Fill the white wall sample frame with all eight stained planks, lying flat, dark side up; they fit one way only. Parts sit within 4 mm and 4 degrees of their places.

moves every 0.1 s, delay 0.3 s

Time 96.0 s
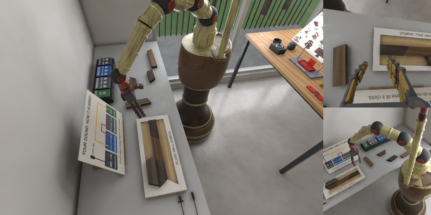C550 R466712422532595494528485405064e505580482

R493499533499482500500
R494500534500482499500
R493499534500481499500
R492498534501481498500
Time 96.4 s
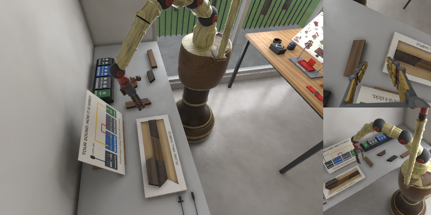C550 R463712437530595500553483417064e503576487

R493499534502482498500
R494500533503482498500
R494500533504483497500
R494500531506484496500
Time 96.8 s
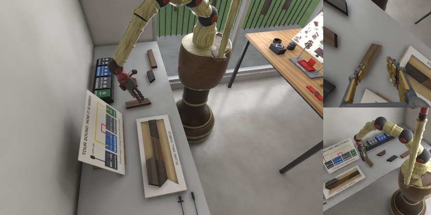C550 R459712451532594509574482435064e500575491

R494499529509485495500
R494499526512486495500
R495500525513487496500
R496500524513487497500
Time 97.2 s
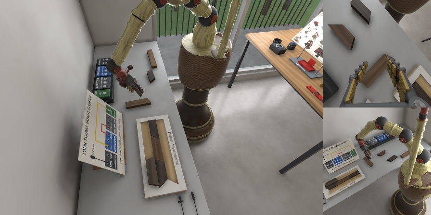C550 R456713467533591526588480457064e497578493

R496500525514487497500
R495500525514487498500
R495500526514486499500
R494500527513486499500
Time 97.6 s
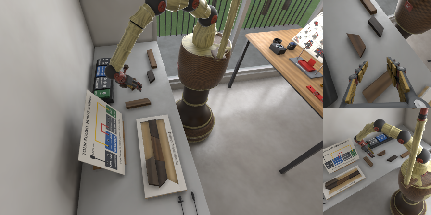C550 R454713476531583546594481470064e495584490

R494501528512485500500
R494501529511484501500
R494502530509484501500
R492504532506483501500
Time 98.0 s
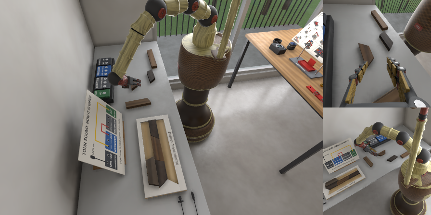C550 R450714489520570569598483489064e495591486

R492507533504482501500
R494510527502485501500
R496512519501489501500
R498508509
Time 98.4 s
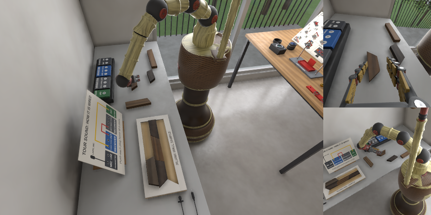C550 R447717503501563578598483512064e496589487

Re495502496
hold
hold
R501503502499500500500
